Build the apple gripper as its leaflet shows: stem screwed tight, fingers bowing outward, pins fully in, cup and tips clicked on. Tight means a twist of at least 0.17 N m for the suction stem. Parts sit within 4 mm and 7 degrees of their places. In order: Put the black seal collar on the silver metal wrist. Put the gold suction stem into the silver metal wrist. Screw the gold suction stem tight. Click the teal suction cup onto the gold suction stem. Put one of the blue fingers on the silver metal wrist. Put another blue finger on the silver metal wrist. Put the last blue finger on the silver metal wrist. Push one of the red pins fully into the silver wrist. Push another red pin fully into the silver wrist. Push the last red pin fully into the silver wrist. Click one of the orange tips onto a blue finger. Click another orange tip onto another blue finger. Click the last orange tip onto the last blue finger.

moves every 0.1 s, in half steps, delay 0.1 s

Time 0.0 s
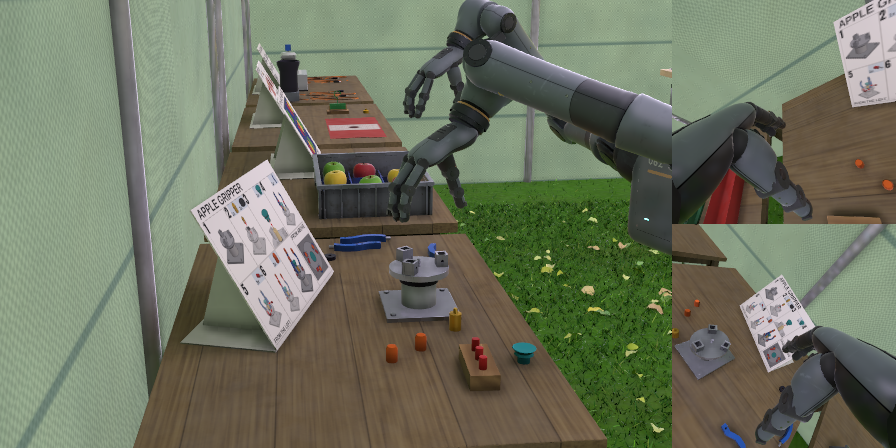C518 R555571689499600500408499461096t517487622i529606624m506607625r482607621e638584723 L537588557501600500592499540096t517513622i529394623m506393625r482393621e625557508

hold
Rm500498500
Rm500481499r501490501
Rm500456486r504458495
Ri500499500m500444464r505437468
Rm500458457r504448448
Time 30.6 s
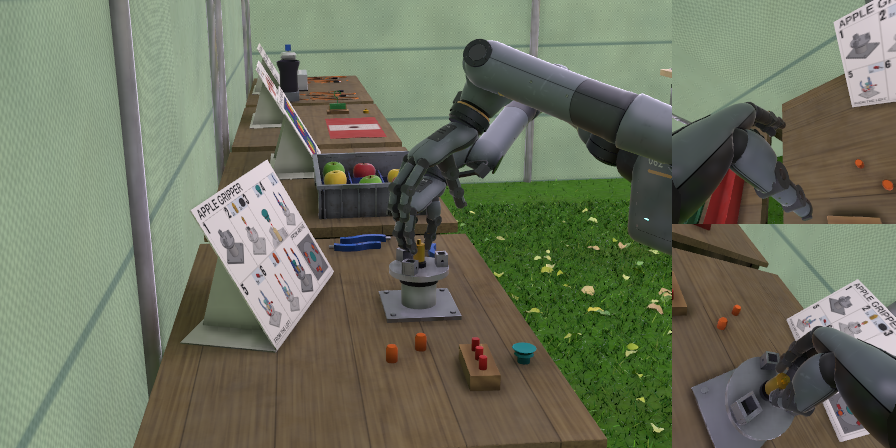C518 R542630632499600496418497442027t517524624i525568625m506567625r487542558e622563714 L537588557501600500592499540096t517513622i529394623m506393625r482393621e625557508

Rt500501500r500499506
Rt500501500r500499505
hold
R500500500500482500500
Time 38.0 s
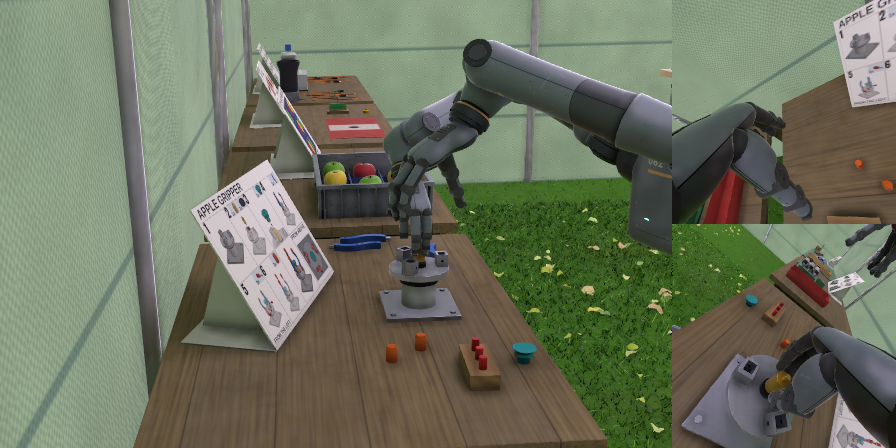C518 R541631634501600499522499403029t517524623i526569625m506570625r487540567e599556702 L537588557501600500592499540096t517513622i529394623m506393625r482393621e625557508

R499500498502398499500
R500500500502396499500
R500500500502396499500e440498429
R500500500502398499500
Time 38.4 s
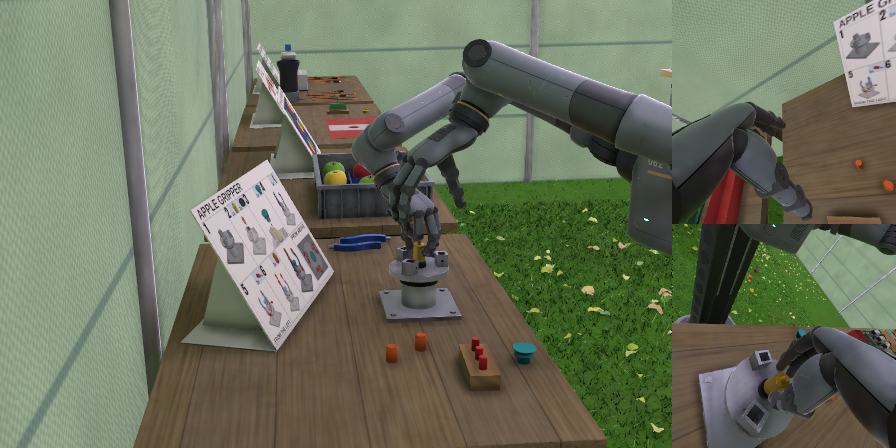C518 R541631634502600500583499445029t517524623i526569625m506570625r487540567e585554687 L537588557501600500592499540096t517513622i529394623m506393625r482393621e625557508

R500500500502398499500e462500442
R502502501502396501500
R500500500502396501500e481494460
R500500500504398501500
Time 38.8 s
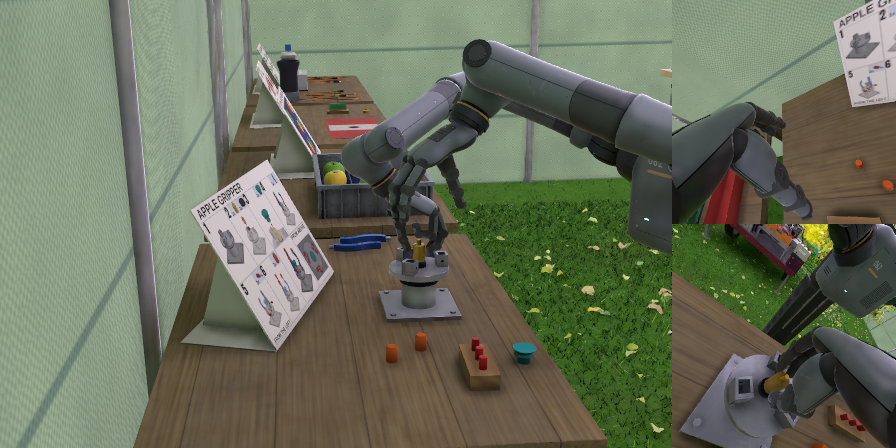C518 R541631634501600501598499518029t517524623i526569625m506570625r487540567e579554677 L537588557501600500592499540096t517513622i529394623m506393625r482393621e625557508

R501500502504408501500
R501500502502422501500i500498500m500499500e501492496
R500500500501448502500t500505500i499493500m500495500
R500500500501476502500
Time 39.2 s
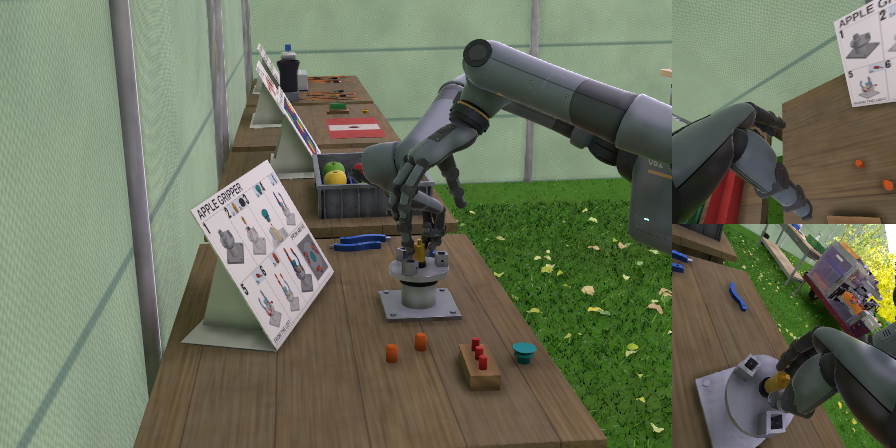C518 R541631634500600503569498572028t517524623i525568625m506569625r487540567e579552675 L537588557501600500592499540096t517513622i529394623m506393625r482393621e625557508

Ri499493499m500495500
Rt500504500i500498499m500495500
Rt500499500i500499499m500495500
Rm500495500
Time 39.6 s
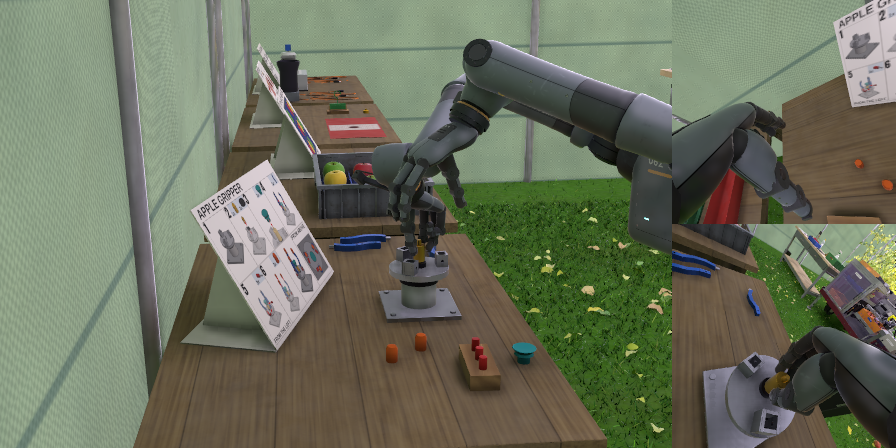C518 R541631634499600503565498576019t517528624i525564625m506564625r487540567e579552675 L537588557501600500592499540096t517513622i529394623m506393625r482393621e625557508

Rt500502500i500498500m500499500
Rt501512497i499493498m500495497r500500498
Rt502522493i499488496m500491495r500500497
Rt502519494i499490497
R500498500500518500500i499490497r500500497
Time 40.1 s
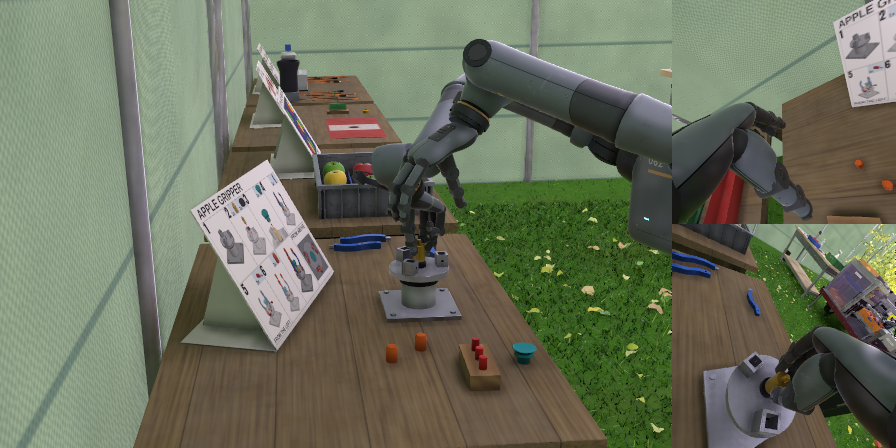C518 R541631634499600503565498576015t516530623i525563625m506561624r487540564e579553675 L537588557501600500592499540096t517513622i529394623m506393625r482393621e625557508

R500498500500548500500t502517495m500492497r500500497
R500498500500576500500
R500498500500596500500r500500497e504502509
R500498500500608500500t503520494i499489497m500491496
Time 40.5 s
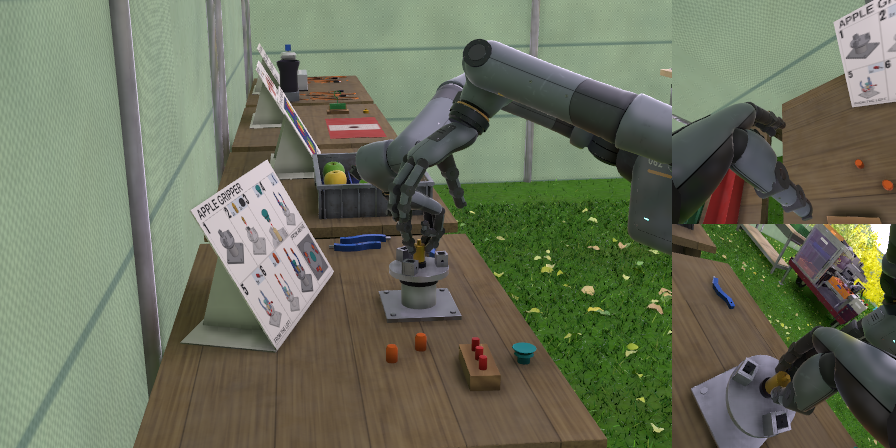C518 R541631634500600503594499534015t516530623i525563625m506560624r487541561e579554676 L537588557501600500592499540096t517513622i529394623m506393625r482393621e625557508

R500498500498610501500t503522492i499488496m500490495r500500497
R500498500498610499500t504524491i499486495m500489495r500501497e530500550
R502498499498610499500
R502498499500610500500
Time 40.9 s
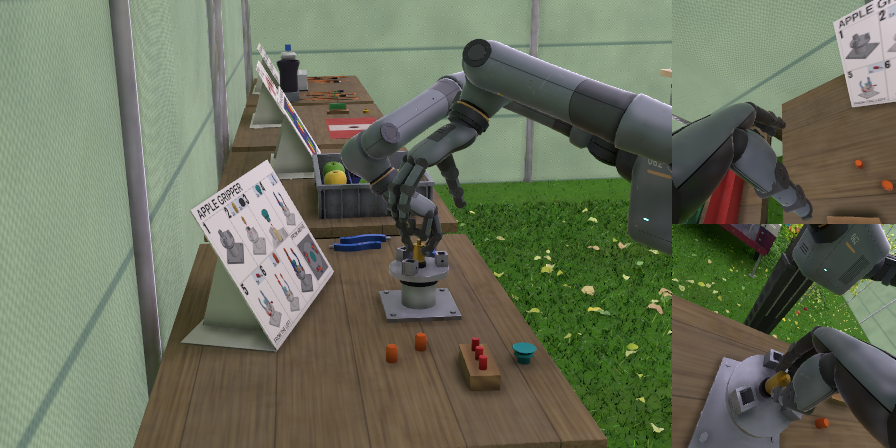C518 R541632634502600502589499454015t516530623i525563625m506560624r487541557e585554686 L537588557501600500592499540096t517513622i529394623m506393625r482393621e625557508

R502498499500610500500r500501499e565500574
R502498501498610501500
R502498501498610501500
R502498501500606500500
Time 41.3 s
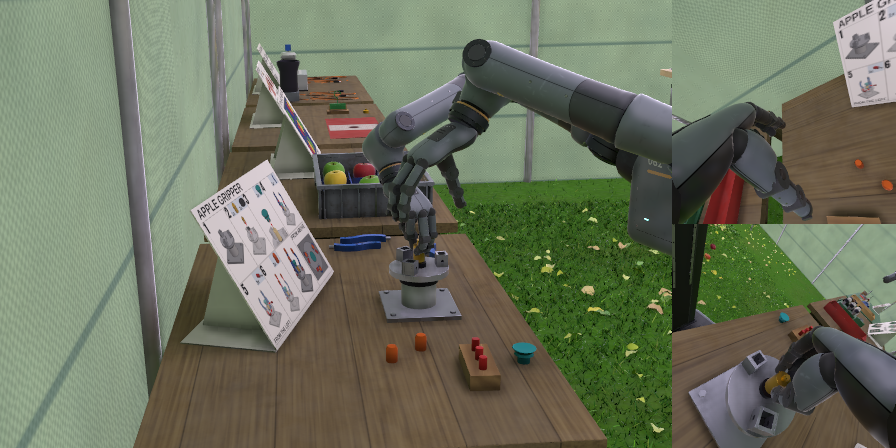C518 R541632634502600499527499404014t516530623i525563625m506560624r486542557e600556702 L537588557501600500592499540096t517513622i529394623m506393625r482393621e625557508

R502500501500600500500
R502500499500594500500
R502500499500586500500
R502500499501578502500
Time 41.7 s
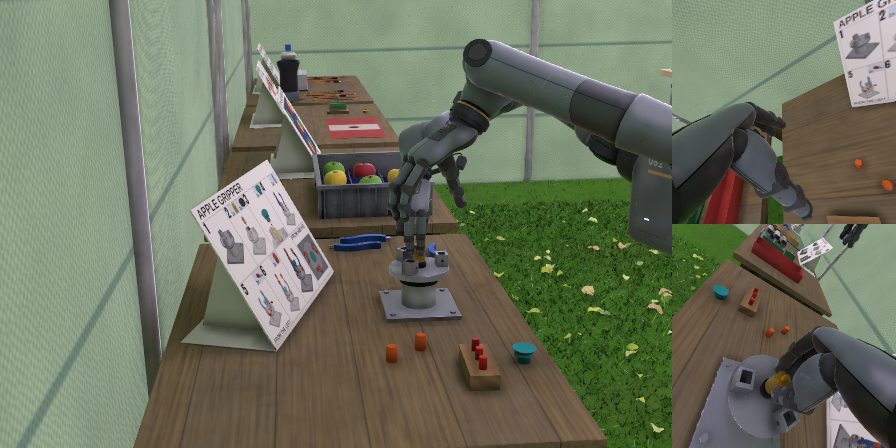C518 R541631634501600497459498409015t516530623i525563625m506560624r486542556e616561712 L537588557501600500592499540096t517513622i529394623m506393625r482393621e625557508

R500500500501574502500e540516518
R500500500501574502500
R499498498501558502500
R499498498501530502500
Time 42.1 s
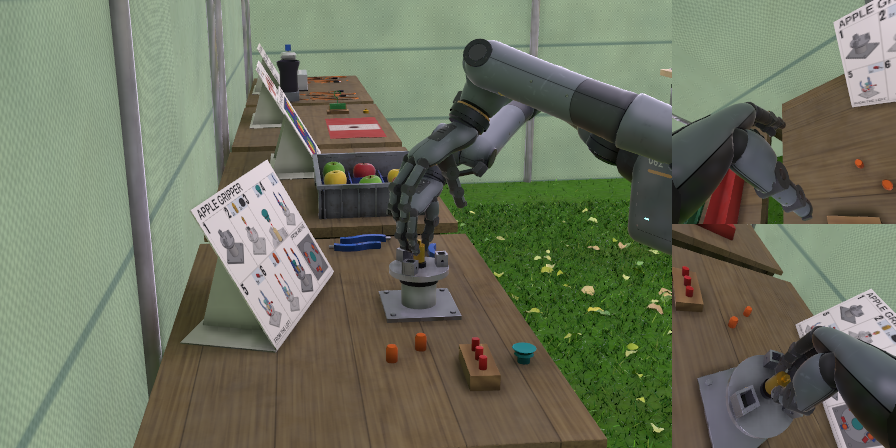C518 R542631633500600496420497440015t516530623i525563625m506560624r486542556e621563715 L537588557501600500592499540096t517513622i529394623m506393625r482393621e625557508

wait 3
Rt503514496i499492498m500495498
Rt500501500i500499500m500499500
Rt500499500i500501500m500501500
Rt500499500i500502500m500502500
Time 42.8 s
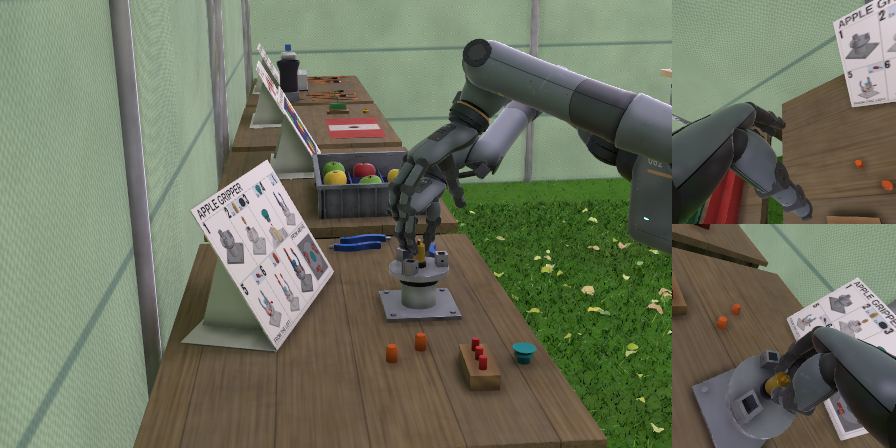C518 R542631633499600495418497443018t515528624i525564625m506561625r486542556e622563715 L537588557501600500592499540096t517513622i529394623m506393625r482393621e625557508

Rt500499500i500502500m500502500
Rt500499500i500503500m500503500
Rt501496500i500505500m500507500r500499503
Rt502496500r500498506
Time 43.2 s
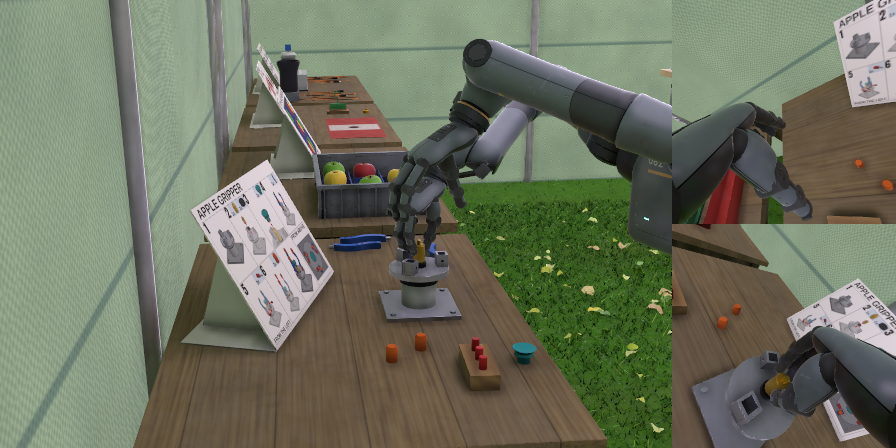C518 R542631633499600496418497443024t515526624i525567625m506565625r487542557e621563714 L537588557501600500592499540096t517513622i529394623m506393625r482393621e625557508

R500500500500500500500r500498508
Rt501500500
R501500502500486500500r500500504
R501502502500458500500
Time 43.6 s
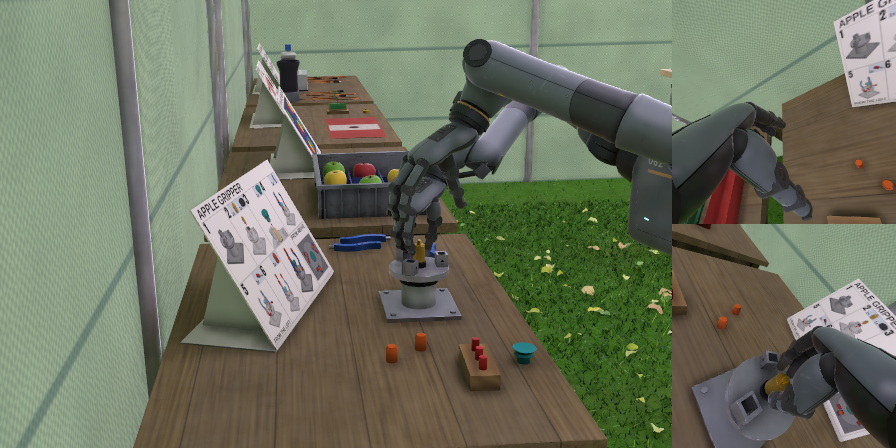C518 R542631633499600496421497439029t517524624i526570625m506569625r487540565e621563714 L537588557501600500592499540096t517513622i529394623m506393625r482393621e625557508

R500500500500438500500r500500502
R500500500500428500500
R499498498500424500500
R499498498502418499500
